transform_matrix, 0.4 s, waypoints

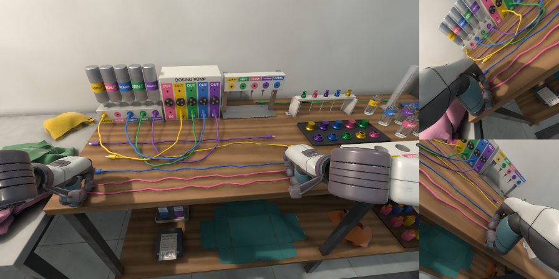R 617 -284 803, 19 -15 -97, 98 3 19, 0, tips 24 48 134, 27 70 135, 9 54 93. L 612 312 800, 8 15 -99, -100 2 -8, 0, tips 24 -47 133, 27 -70 135, 9 -54 92. Base. Head -5 38. Camera 261 -7 1247, 78 -6 -62, -8 -100 0
right matrix: 0.004 0.981 0.193 0.617 0.988 0.025 -0.151 -0.284 -0.153 0.191 -0.970 0.803; gripper: 0.000; thumb: 0.024 0.048 0.134; index: 0.027 0.070 0.135; middle: 0.009 0.054 0.093
left matrix: -0.009 -0.997 0.077 0.612 -0.988 0.020 0.151 0.312 -0.152 -0.075 -0.986 0.800; gripper: 0.000; thumb: 0.024 -0.047 0.133; index: 0.027 -0.070 0.135; middle: 0.009 -0.054 0.092
base: 0.000 0.000 0.000
head: -0.080 0.666

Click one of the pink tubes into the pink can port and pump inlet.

right matrix: 0.001 0.984 0.176 0.617 0.988 0.027 -0.154 -0.285 -0.156 0.174 -0.972 0.797; thumb: 0.024 0.048 0.133; index: 0.028 0.064 0.135
left matrix: -0.010 -0.997 0.072 0.612 -0.988 0.021 0.153 0.312 -0.154 -0.070 -0.986 0.797; thumb: 0.024 -0.051 0.133; index: 0.028 -0.066 0.136
head: -0.079 0.666
